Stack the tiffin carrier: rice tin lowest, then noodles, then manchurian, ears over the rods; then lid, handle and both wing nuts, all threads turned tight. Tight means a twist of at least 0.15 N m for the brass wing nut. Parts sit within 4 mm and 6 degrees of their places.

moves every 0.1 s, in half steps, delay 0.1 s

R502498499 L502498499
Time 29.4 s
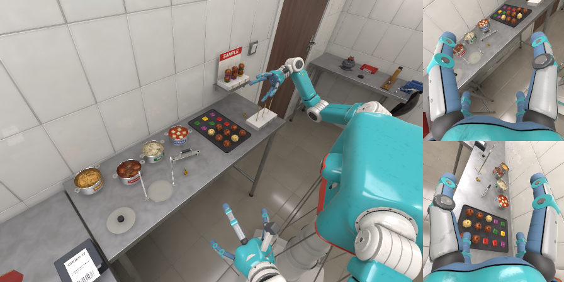C545 R568635481422537450450512586126t500427623i572500623m500572623r428500623e656667486 L526631308480544587584461539126t500573623i573500623m500427623r427500623e570667240

R505486491490496498500 L508488506505504496500
R514468476476490496500 L517474517512508490500
R522448461458482493500 L526460528520512481500
R529434447444476492500 L534450535525516474500
R533424442436472488500 L539440538530520470500
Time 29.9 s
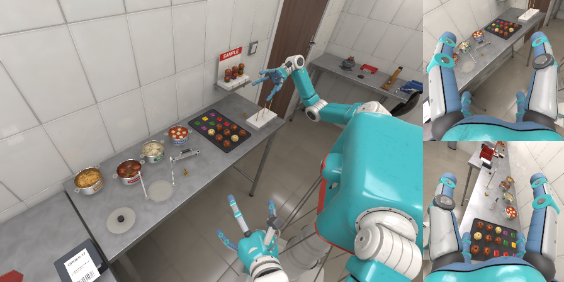C545 R572627474429526435443533575126t500427623i572500623m500572623r428500623e654667486 L530625313490536593581449528126t500573623i573500623m500427623r427500623e568666241

R538418443433470485500 L541434541532522466500
R542418450435466481500 L543430540532524461500
R547420459435462478500 L545428536531524456500
R548420471437460474500 L543426530530526455500
R552420478442458473500 L540424524528526452500
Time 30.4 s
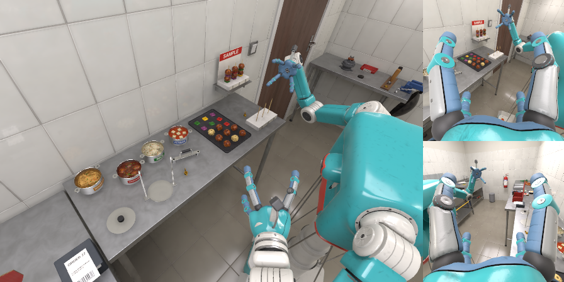C545 R584605460455488411439576521126t500427623i572500623m500572623r428500623e646667483 L542606324519504598559420492126t500573623i573500623m500427623r427500623e559666248

R551424487445454470500 L534426519523526450500
R552426494448452468500 L527430514519528448500
R549430503451450468500 L519434510518528446500
R546432512453448468500 L514436507515526446500
R544436519455446467500 L505436509514524445500
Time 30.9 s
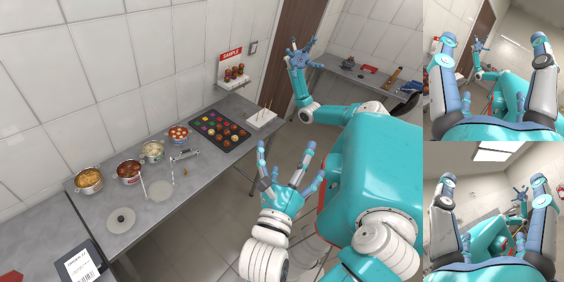C545 R598584459487452413470585458126t500427623i572500623m500572623r428500623e642667481 L549586328537470588509407465126t500573623i573500623m500427623r427500623e553665256

R540438524456444466500 L495436512513520443500
R529438533455448464500 L481438518513514443500
R513436538454454463500 L468440524513508443500
R484440547450466458500 L452446529513500443500
R448446556448484452500 L438454535511492444500
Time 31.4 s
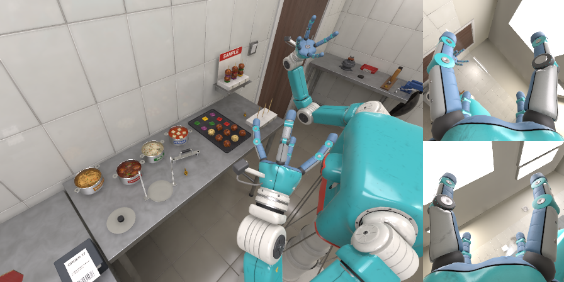C545 R605566468500421439526559424126t500427623i572500623m500572623r428500623e641668480 L543569333525441577456422455126t500573623i573500623m500427623r427500623e548662258

R423460561448494447500 L426464540508488444500
R413474564449498444500 L420476537506486441500
R408494565449498441500 L416490533505482439500
R410510564449498441500 L415504528503478441500
R408526552452502438500 L417518524500476443500
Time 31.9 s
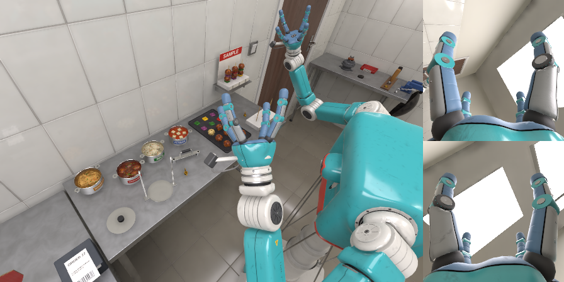C545 R581560486457412480547498412126t500427623i572500623m500572623r428500623e646665485 L520563342480434573429459443126t500573623i573500623m500427623r427500623e546644250

R405538539460504435500 L420530519500474443500
R407554522465508433500 L427540518497476443500
R413566507473512429500 L438552519495480440500
R428580500478518425500 L456562526495488440500
R447590502480522426500 L475570533493498438500
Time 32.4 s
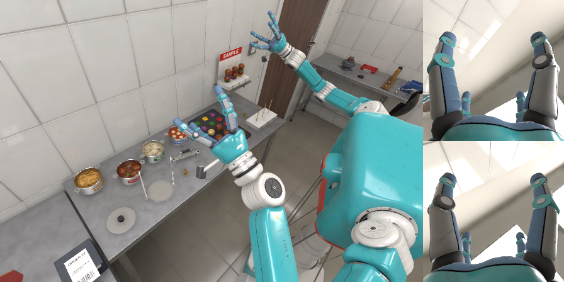C545 R555575494413452509521446419126t500427623i572500623m500572623r428500623e659645497 L499575348436459565430497429126t500573623i573500623m500427623r427500623e546621245

R468596495484520427500 L488576539495504437500
R485598481486518429500 L495578538495506437500
R496588451485508435500 L503582532495502437500
R502570418484494446500 L508586519492498437500
R514562406483488454500 L512586508491492438500
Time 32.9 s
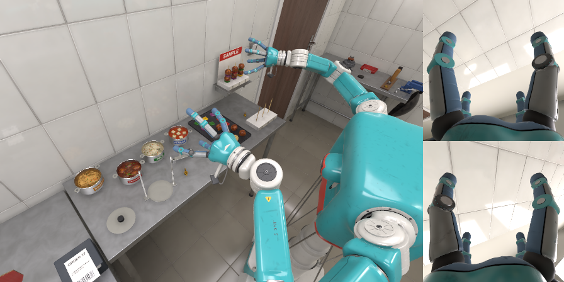C545 R548602487404516524471437427126t500427623i572500623m500572623r428500623e663620500 L497599358426505567439535429126t500573623i573500623m500427623r427500623e541616252

R527566410480490454500 L514586499489488439500
R546574426479498452500 L518584490489484442500
R561578445481506451500 L519580479487480443500
R570576466484512451500 L522574474485480447500
R576570479486516455500 L523566471486480455500
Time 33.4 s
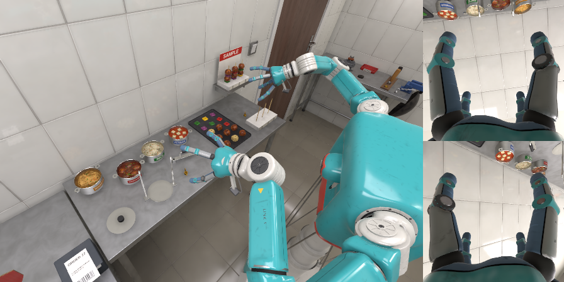C545 R560624467421559516446444438126t500427623i572500623m500572623r428500623e658615499 L501624355432551553475552418126t500573623i573500623m500427623r427500623e539616256

R568558488488516460500 L520556474488480460500
R555542494492514471500 L515544477490484469500
R534526498493510482500 L510528484492490481500
R514510499496504493500
hold
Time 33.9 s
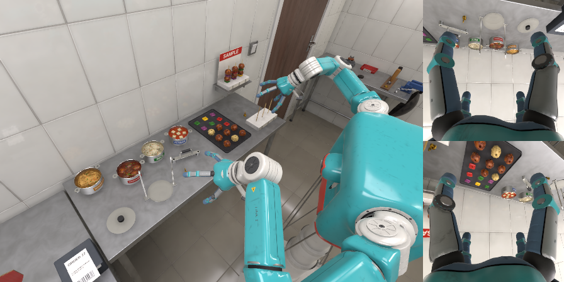C545 R575637465442579518425457450126t500427623i572500623m500572623r428500623e660613499 L506637349444573539502548412126t500573623i573500623m500427623r427500623e538616258

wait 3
R502496499
R502494499 L502494499502500499500
R502494499
hold
hold
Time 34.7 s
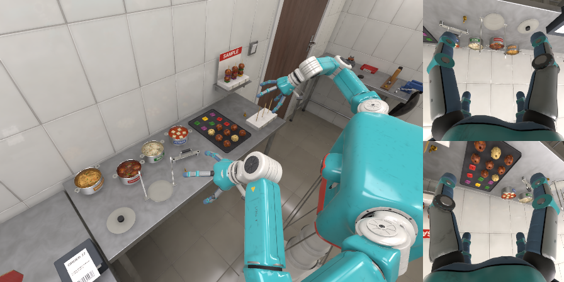C545 R575637465442580518425457450126t500427623i572500623m500572623r428500623e660613499 L506637349444573539502548413126t500573623i573500623m500427623r427500623e538616258

B500500501
B502500506
B504500517
B507500530
B509501541
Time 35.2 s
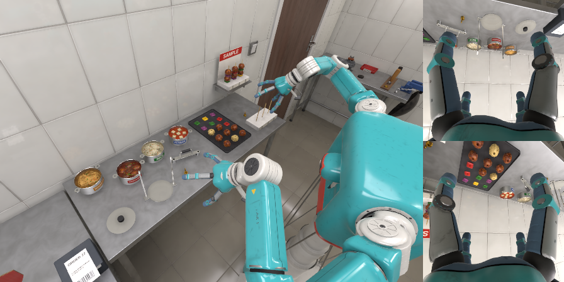C545 R571637464442580517427457447126t500427623i572500623m500572623r428500623e657613500 L505637345443573537505548413126t500573623i573500623m500427623r427500623e539616256

R499498498 L500498497 B512503550
R496498498 B514504557
B516505561
B517507562
B518509562
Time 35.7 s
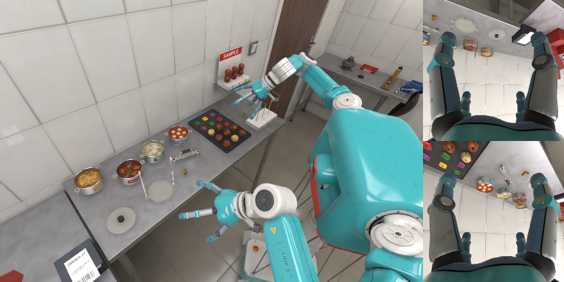C545 R541636448439580503441457432126t500427623i572500623m500572623r428500623e619613503 L505636317436573523525548416126t500573623i573500623m500427623r427500623e557616240

L499500498 B519511559
B520513557
B520515555
B519517553
B518519547
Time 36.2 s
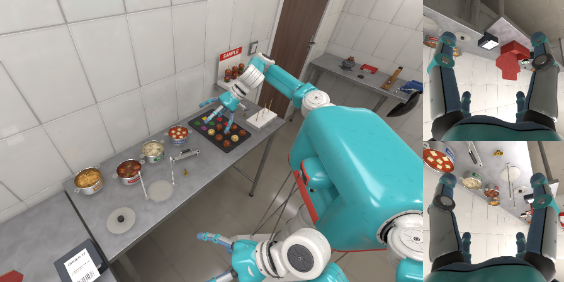C545 R509637419441580485463457418126t500427623i572500623m500572623r428500623e567613495 L512637284432573504548548427126t500573623i573500623m500427623r427500623e585616225

B516521540
B514523532
B512525523
B508526513
R501498502 L498496501 B505527502
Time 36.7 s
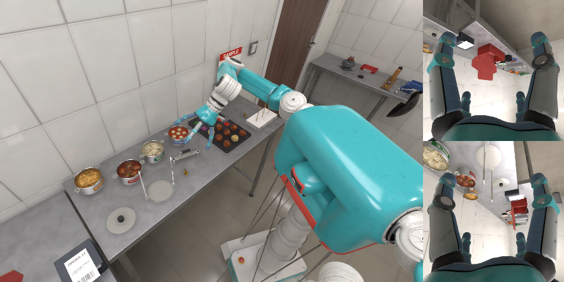C545 R490637395446580473480457412126t500427623i572500623m500572623r428500623e530613479 L521637263433573490562548438126t500573623i573500623m500427623r427500623e606616220

B502528495
B503529490
R507496502 B510528489
L499500498 B521528480
R490502498 B532527471
